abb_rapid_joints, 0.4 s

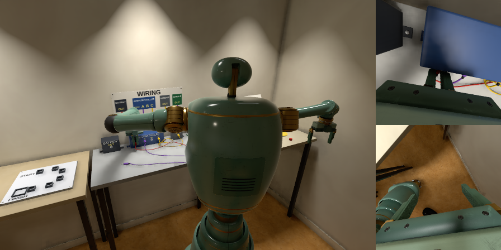R joints 79 10 79 101 55 138 22, 313 -597 122, 0 0 -100, 0 -100 0, 110. L joints 52 80 -52 87 112 -97 59, 430 545 46, 0 0 -100, 41 -91 0, 11. Torso joints 291. Base. Camera -709 175 646, 93 1 -38, 1 -100 0
T_ROB_R: MoveAbsJ [79.2,9.8,78.6,101.1,55.2,137.6,21.6], vmax, fine, tool0;
T_ROB_R: g_MoveTo 110.0;
T_ROB_L: MoveAbsJ [51.7,79.6,-51.9,87.4,111.9,-96.7,59.1], vmax, fine, tool0;
T_ROB_L: g_MoveTo 11.1;
Set_torso [291.1];
Set_base [0.0,0.0,0.0];

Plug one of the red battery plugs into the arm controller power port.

T_ROB_R: MoveAbsJ [79.1,9.6,78.4,101.0,55.2,137.6,21.9], vmax, fine, tool0;
T_ROB_L: MoveAbsJ [53.1,77.3,-51.5,84.1,111.4,-98.4,58.4], vmax, fine, tool0;
T_ROB_L: g_MoveTo 0.0;
